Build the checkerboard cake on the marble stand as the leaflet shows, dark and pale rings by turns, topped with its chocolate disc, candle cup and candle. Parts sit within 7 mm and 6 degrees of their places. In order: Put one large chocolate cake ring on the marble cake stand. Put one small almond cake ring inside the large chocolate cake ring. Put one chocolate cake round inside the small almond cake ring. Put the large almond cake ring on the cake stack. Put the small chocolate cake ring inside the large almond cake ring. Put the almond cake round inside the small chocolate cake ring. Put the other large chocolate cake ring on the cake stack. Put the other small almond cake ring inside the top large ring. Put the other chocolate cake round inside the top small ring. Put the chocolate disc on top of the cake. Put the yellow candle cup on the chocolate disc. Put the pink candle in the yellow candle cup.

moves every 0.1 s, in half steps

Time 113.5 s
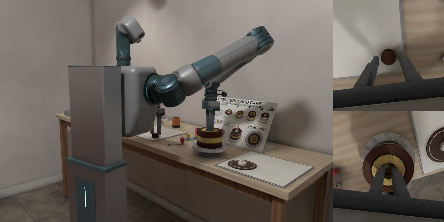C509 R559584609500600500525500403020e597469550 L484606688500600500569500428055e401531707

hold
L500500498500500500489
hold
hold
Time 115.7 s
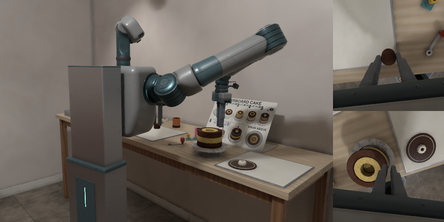C509 R572572593499600501525501403012e599470522 L488588683500600500569500428041e405523707

R582508388 L572428421
R582508388 L578440412
R582508388 L582450406
R580508390e489644358 L582462404500500500500
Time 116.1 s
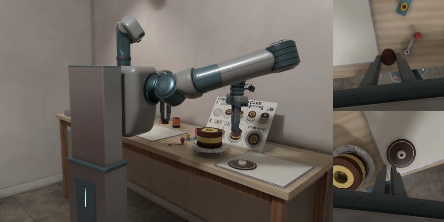C509 R586574575499600501525501403012e600486495 L502578669499600500569500428041e423517706

R576508392e481666372 L582470406
R572512399 L582474408e615476466
R566522407 L584476408
R554532421e471684457 L586476406500500498500
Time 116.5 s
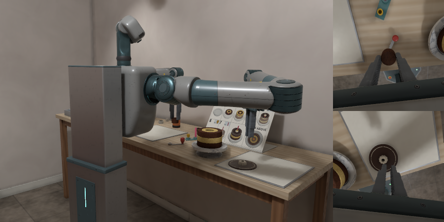C509 R598576559499600502525502403012e596519475 L517574654499600500569501428041e443513701

R535544445e473632473 L588476404
R519544468e482568484 L588476402
R506530486 L586476402
L586478402
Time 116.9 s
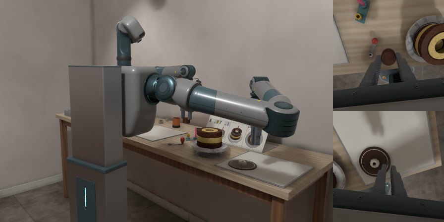C509 R602583553499600500525500403012e592537472 L532570638499600500569501428041e463510691

R498502498 L588478402
L588478402
L588480400
L586484402
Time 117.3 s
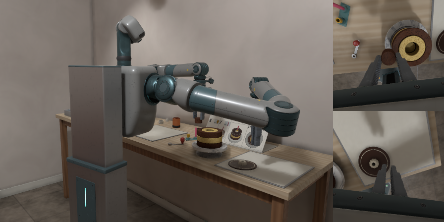C509 R602583553500600500525500403012e593536472 L548567621499600500569501428041e480507677

L580494410
L566508425
L543526451
L521534474
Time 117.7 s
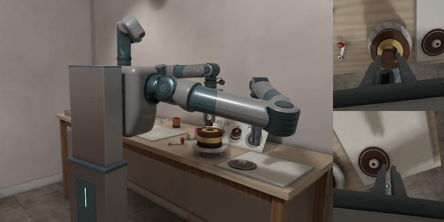C509 R602583553500600500525500403012e593536472 L558569610499600500569501428041e492507664

L506526492
hold
hold
hold
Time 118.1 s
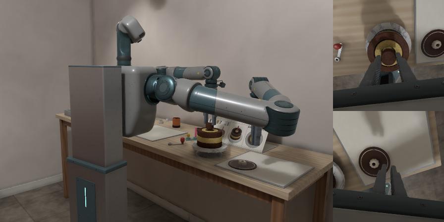C509 R602583553500600500525500403012e593536472 L559572609500600500569500428041e493509663

hold
hold
L496498500
R494496500 L494498500
hold
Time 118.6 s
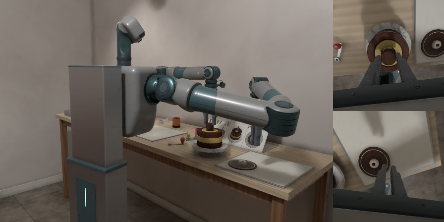C509 R602583553500600500525500403012e593536472 L559572609500600500569500428041e493509663

hold
hold
R498498498 L498502500
L500506502
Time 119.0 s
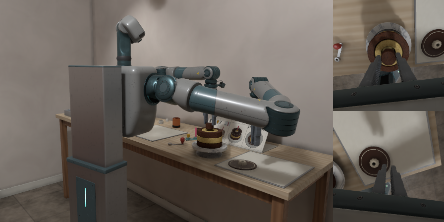C509 R602583553500600500525500403012e593536472 L559572609500600500569500428041e493509663

L500514502
L498518500
L496522500
L496524500
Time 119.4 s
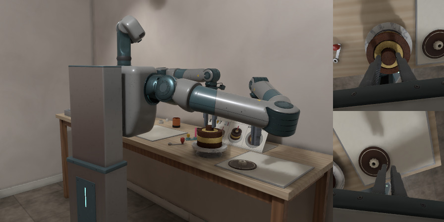C509 R602583553500600500525500403012e593537472 L559576609500600500569500428041e493511663

L496524500
L498520500
L498512500
hold
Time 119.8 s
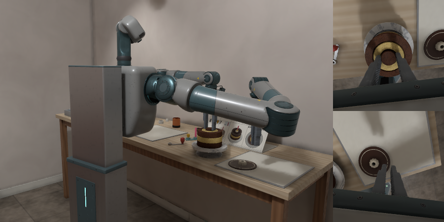C509 R602583553500600500525500403012e593537472 L559579609500600500569500428041e493513663

hold
hold
R496498500500500500540 L496498498502500500511
R496498500500500500540
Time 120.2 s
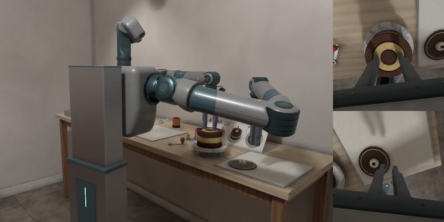C509 R602583553500600500525500403037e593537472 L559579609500600500569500428052e493513663

R498498500500500500534
hold
hold
L498490500
R496498500 L496480502
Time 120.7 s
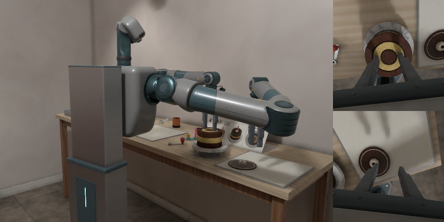C509 R602583553500600500525500403055e593536472 L559579609500600501569501428052e493513663

R488510508 L492464512
R478524520 L487452528
R469542535 L479460558
R463552545502500498500 L472476587
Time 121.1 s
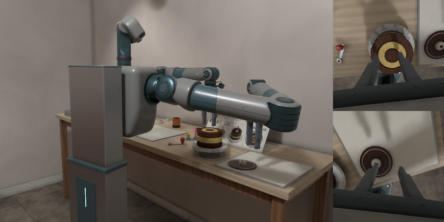C509 R600587556500600500525500403055e594531473 L558573613500600501569501428052e491509666

R459560549e531338547 L464498609
R459564547e533338571 L460508619
R465562537e530384575 L459516623
R475554527502500502500e523442562 L461518623500500500500
